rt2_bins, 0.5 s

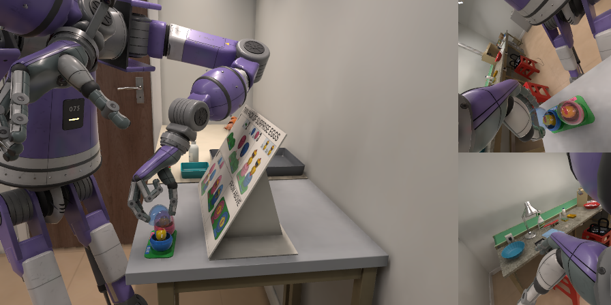R 427 -242 329, 74 -9 -67, -13 -99 0, 96, tips 15 -12 123, 21 106 124, 4 106 125, -13 107 122. L 288 15 87, 36 -14 -92, 57 81 10, 39, tips 15 -19 124, 23 -73 125, 6 -72 125, -10 -43 55. Base. Camera 779 -461 408, -53 80 -27, 83 55 1

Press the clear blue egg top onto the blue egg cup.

0 128 128 128 128 128 128 0 128 128 128 128 128 128 128 128 128 128 128 128 129 127 105 122 118 126 191 128 128 128 128 128 128 128 128 128 128 128 128 128 128 128
